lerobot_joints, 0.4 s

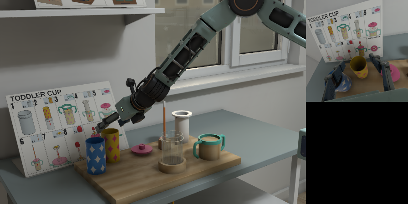R joints -39 54 5 87 -110 30 -51, 667 414 962, 79 14 -60, 17 -98 0, 90. Torso joints 419. Camera -408 983 1362, 79 -55 -25, -58 -82 -2
{"j1.pos": -38.6, "j2.pos": 54.0, "j3.pos": 5.2, "j4.pos": 86.7, "j5.pos": -109.7, "j6.pos": 29.5, "j7.pos": -51.0, "grip.pos": 65, "t1.pos": 418.9}

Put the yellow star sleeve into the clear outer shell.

{"j1.pos": -38.3, "j2.pos": 55.4, "j3.pos": 5.2, "j4.pos": 86.0, "j5.pos": -112.0, "j6.pos": 29.3, "j7.pos": -49.2, "grip.pos": 65, "t1.pos": 418.9}
